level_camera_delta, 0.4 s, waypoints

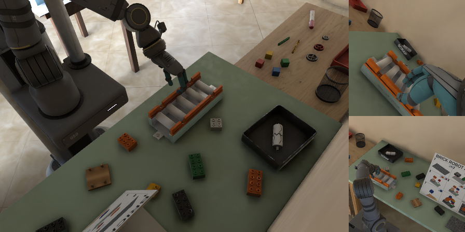R -24 576 547, 2 100 -2, 75 -3 -66, 25, tips 12 21 104, 18 58 105, 3 58 105. Base. Camera 658, -4 80 60, 100 5 0

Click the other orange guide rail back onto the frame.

R455436544502503502501t500500500i500500500m500500500 B500500500
